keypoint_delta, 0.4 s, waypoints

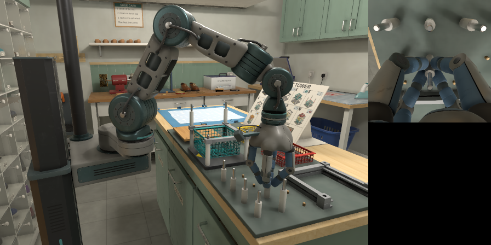R 224 322 589, 0 100 0, 46 0 89, 14, tips 0 -15 158, 15 0 159, 0 17 158, -17 0 158. Base. Camera 391, 0 26 96, 100 1 0

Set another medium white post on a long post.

R501454518506499511493499487t500513494i482500490m500481491r515500492 B500500500
